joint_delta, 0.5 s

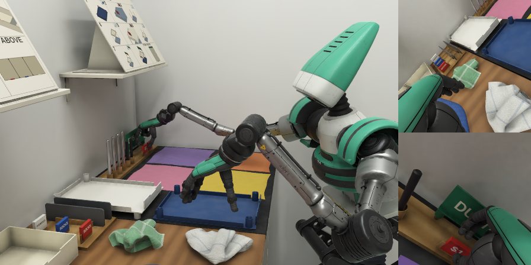R joints 74 37 1 51 23 -64 -5, 721 -578 62, 19 -8 -98, 92 -35 21, 31, tips 15 24 124, 23 70 126, 6 70 126, -10 40 66, -21 39 59. L joints 66 50 -12 102 77 -100 -11, 555 288 159, -1 -1 -100, -76 64 0, 96, tips 15 12 123, 21 -106 124, 4 -106 125, -13 -107 122, -28 -104 102. Torso joints 129. Base. Camera 699 1159 556, -13 -96 -25, -99 13 0

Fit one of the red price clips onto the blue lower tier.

R490498502497501512499501t500500500i500501500m500501500r500500500l500500500 L499500500500500500500500 B500500500
